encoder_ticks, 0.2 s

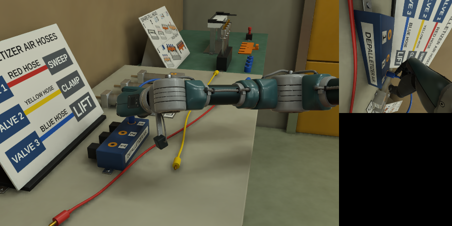R joints 60 48 -56 84 6 -80 6, 673 -427 934, 3 -85 -52, 100 4 0, 20, tips 15 23 125, 14 72 125, 7 44 74, -10 40 66, -21 39 60. Torso joints 622. Base. Camera 484 447 1332, 10 -91 -41, -99 -10 -1
2727,2592,1413,3001,2112,1141,2119,20,15,23,125,14,72,125,7,44,74,-10,40,66,-21,39,60,622,0,0,2048

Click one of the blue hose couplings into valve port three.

2727,2594,1412,3000,2130,1135,2106,5,15,24,125,17,61,124,6,44,73,-10,41,66,-22,39,59,621,0,0,2048
